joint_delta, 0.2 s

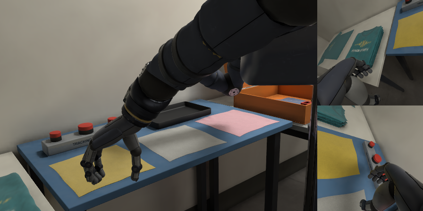R joints 14 30 -25 127 18 -89 30, 471 -173 131, 2 0 -100, 99 14 2, 57, tips 15 10 124, 21 83 125, 4 83 125, -13 83 122, -28 85 110. L joints -19 96 -13 138 30 -48 76, 385 327 143, 0 -1 -100, -100 0 0, 57, tips 15 -10 124, 21 -83 126, 4 -83 125, -13 -83 122, -28 -85 109. Torso joints 752. Base. Camera 163 877 441, 22 -94 -26, -98 -21 -6

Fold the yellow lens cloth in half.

R477497479549484477511499t500500500m500500500r500500500l500500500 L498497503499501498497499i500500500m500500500r500500500l500500500 B500500500
